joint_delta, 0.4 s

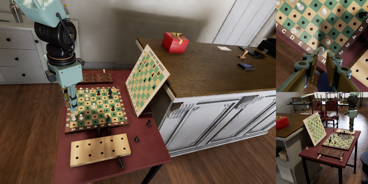R joints 34 25 130 0 24 26, 494 -307 138, 1 -1 -100, -86 -51 0, 22. Torso joints 110. Base. Camera 3 -395 662, 69 -32 -65, -27 -94 19

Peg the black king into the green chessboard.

R574492496496515358510 B500500500
